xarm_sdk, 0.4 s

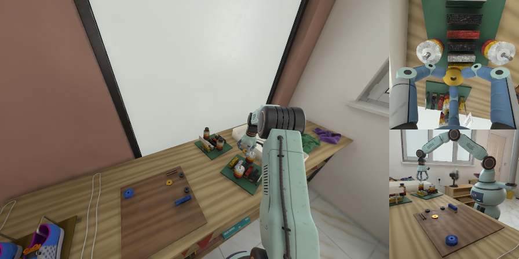R 455 -400 155, -1 1 -100, 15 99 1, 32, tips 0 -25 132, 20 11 132, -21 11 132. Base. Camera 49 172 780, 73 -36 -58, -44 -90 0
arm.set_servo_cartesian([455.2, -400.3, 154.6, 179.5, -0.4, 171.1])
arm.set_gripper_position(189)
arm.move_thumb(0.0, -25.2, 131.8)
arm.move_index(19.7, 11.4, 132.0)
arm.move_middle(-20.6, 11.1, 131.5)
base.move(0.0, 0.0, 0.0)

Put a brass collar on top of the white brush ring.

arm.set_servo_cartesian([447.0, -462.6, 151.3, 179.7, -0.4, 170.6])
arm.set_gripper_position(103)
arm.move_thumb(0.0, -20.0, 129.0)
arm.move_index(10.9, 6.6, 127.0)
arm.move_middle(-12.0, 6.6, 127.1)
base.move(0.2, 0.0, 0.0)
